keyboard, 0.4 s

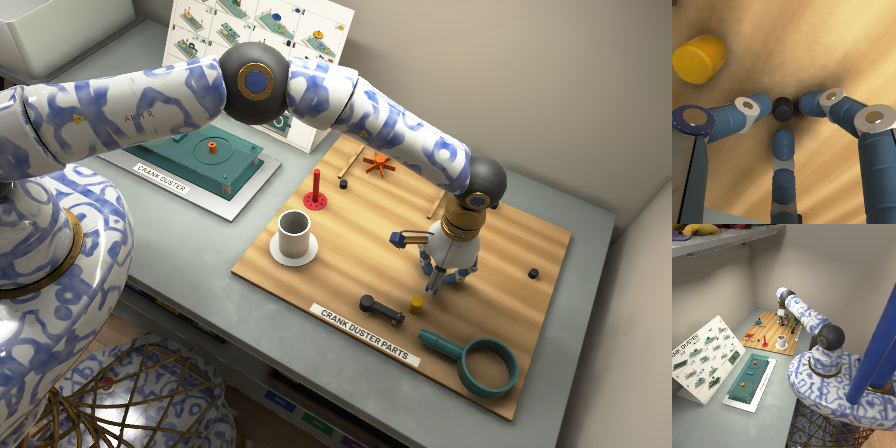R 233 753 469, 0 100 0, 46 0 89, 25, tips 0 -19 147, 19 11 147, -19 11 147. Base. Camera 785, 6 79 61, 100 -7 0

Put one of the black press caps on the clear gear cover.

> f2 x15 thumb 0 7 0 index -5 -2 0 middle 4 -2 0
